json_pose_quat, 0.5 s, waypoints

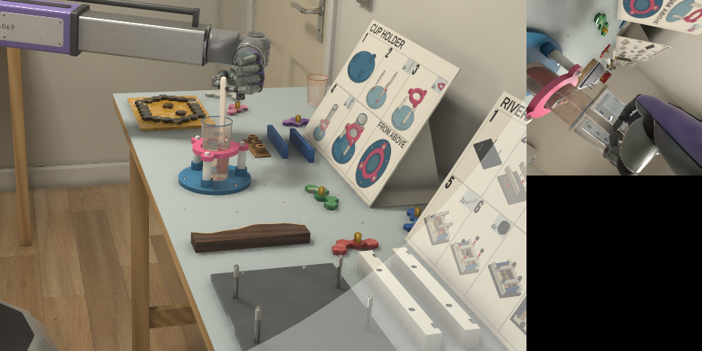R 723 -271 189, -69 -72 -2, 73 -69 0, 0, tips 18 37 104, 19 58 104, 7 33 70, -8 29 64, -17 31 56. Base. Camera 818 -1888 659, 0 93 -37, 100 2 4
{"arm": {"position": [0.723, -0.271, 0.189], "rotation": [0.277, 0.655, 0.281, -0.644], "gripper": 0.000, "thumb": [0.018, 0.037, 0.104], "index": [0.019, 0.058, 0.104], "middle": [0.007, 0.033, 0.070], "ring": [-0.008, 0.029, 0.064], "little": [-0.017, 0.031, 0.056]}, "base": [0.000, 0.000, 0.000]}

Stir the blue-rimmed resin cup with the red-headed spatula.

{"arm": {"position": [0.711, -0.307, 0.189], "rotation": [0.276, 0.656, 0.281, -0.644], "thumb": [0.017, 0.039, 0.102], "index": [0.020, 0.052, 0.100], "ring": [-0.008, 0.029, 0.062], "little": [-0.017, 0.031, 0.057]}}
